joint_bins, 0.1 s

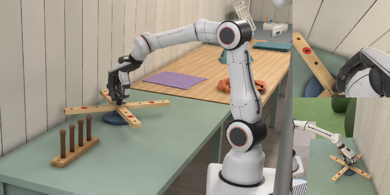R joints 32 8 102 -19 41 3, 587 -325 902, -1 0 -100, 76 -64 -1, 37, tips 21 37 177, 30 96 178, 5 95 178, -18 97 172, -39 99 155. Torso joints 326. Camera 226 1677 1548, 11 -95 -30, -99 -13 4

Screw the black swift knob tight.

133 129 126 152 130 89 70 128 128 128 128 128 128 128 128 128 128 128 128 128 128 128 128
